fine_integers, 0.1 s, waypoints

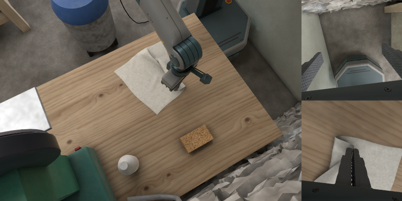R 448 -625 40, -1 0 -100, 31 -95 0, 3. L 674 -5 240, 0 0 -100, 0 -100 0, 128. Camera 649 -828 765, -26 12 -96, 47 88 -2
44803,-62516,3959,-31002,-4851,135,268,67360,-521,24046,-31392,8,31,12800

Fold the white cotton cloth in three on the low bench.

45020,-63287,2406,-31114,-4786,65,1368,67358,-526,24044,-31402,5,18,12800
